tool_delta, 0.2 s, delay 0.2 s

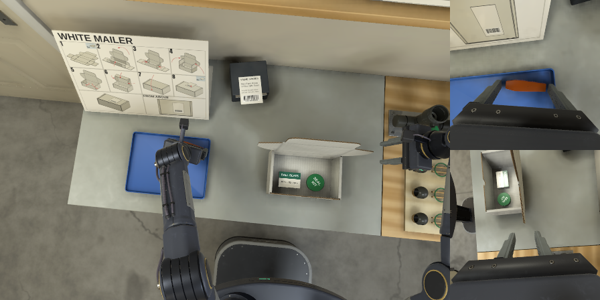R 448 900 130, -35 94 0, 10 3 99, 40. L -117 1052 171, 9 95 29, 96 0 -28, 99. Base. Camera 1078, 0 99 15, 100 0 0

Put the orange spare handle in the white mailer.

R500500500 L499501504500500500500 B500500500
